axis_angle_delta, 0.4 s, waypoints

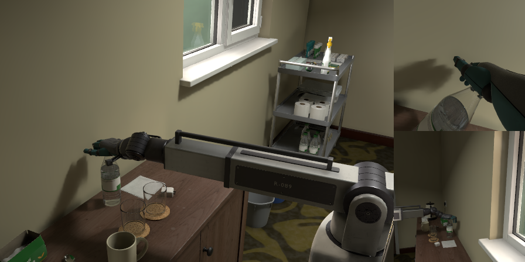R 871 34 147, 42 -14 -90, 85 -28 44, 0, tips 65 96 80, 24 89 110, 5 93 116, -13 87 111, -32 77 96. Camera 32 942 806, 43 -81 -40, -88 -48 3

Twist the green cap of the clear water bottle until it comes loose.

position: 0.3 0.6 0.4; rotation: -0.02 -0.13 0.99 12.6; thumb: 0.0 0.0 -0.1; index: 0.0 0.0 0.0; middle: 0.0 0.0 0.0; ring: 0.0 0.0 0.0; little: 0.0 0.0 0.0
